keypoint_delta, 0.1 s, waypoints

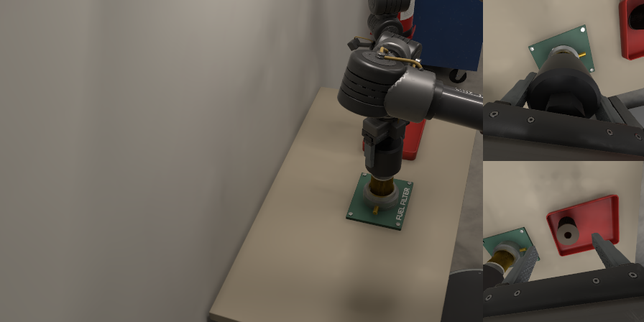R 273 1007 1314, 0 100 0, 41 0 91, 90. L 245 1013 1092, 0 100 0, 81 0 59, 86. Camera 1187, -7 68 73, 99 10 0

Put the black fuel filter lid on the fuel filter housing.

R501500501499500499499500499 L500543501493500493508500506
